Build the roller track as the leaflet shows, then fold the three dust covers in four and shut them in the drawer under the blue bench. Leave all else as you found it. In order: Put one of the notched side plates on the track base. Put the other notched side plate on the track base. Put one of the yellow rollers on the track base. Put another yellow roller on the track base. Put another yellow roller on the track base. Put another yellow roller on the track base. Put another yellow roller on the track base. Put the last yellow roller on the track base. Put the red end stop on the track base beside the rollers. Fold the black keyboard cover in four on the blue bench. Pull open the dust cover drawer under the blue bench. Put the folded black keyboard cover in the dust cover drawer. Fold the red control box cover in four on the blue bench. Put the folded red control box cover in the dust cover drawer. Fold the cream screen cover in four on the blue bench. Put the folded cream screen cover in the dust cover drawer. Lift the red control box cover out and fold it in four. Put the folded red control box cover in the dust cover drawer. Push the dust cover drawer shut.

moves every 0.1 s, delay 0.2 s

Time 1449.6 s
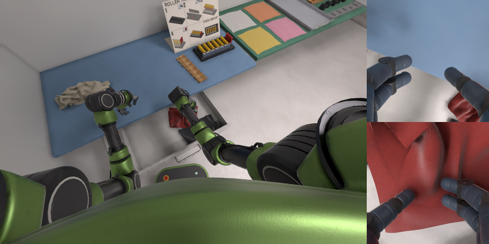C566 R508707357497600503400497497031t500475645i512524647m488524647e537647282 L428659342487597523566491574039t500529646i512473647m488473647e442652246 E491566

Rt500508498i500493498m500493498
Rt500502500i500497500m500497500
Rt500499502i500500501m500500501
Rt500497502i500502501m500502501
Rt500494503i500504502m500504502
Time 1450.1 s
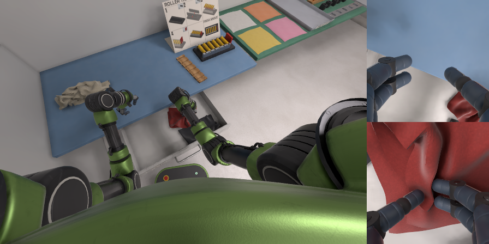C566 R508709362497600503400497498010t500487642i512514644m488514644e537649286 L428661348487597523567491574039t500529646i512473647m488473647e441654251 E491566

Rt500493503m500503502
Rt500493503i500503501
Rt500493503i500503501
Ri500502500
Rt500494502i500501500
Rt500494502
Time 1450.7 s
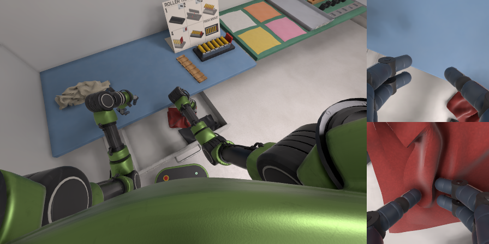C566 R508707357497600503400497497018t500483645i512518647m488518647e537647281 L428659342487597523566491574039t500529646i512473647m488473647e442652246 E491566

R501503499
Rt500494502
Rt500499501i500497500m500497500
R501503499t500505498i500496499m500495498
Rt500512495i500492497m500491496
Rt500514494i500490496m500490496
Rt500509497i500493498m500493498
Rt500503500i500497500m500497500
Rt500502500i500498500m500497500
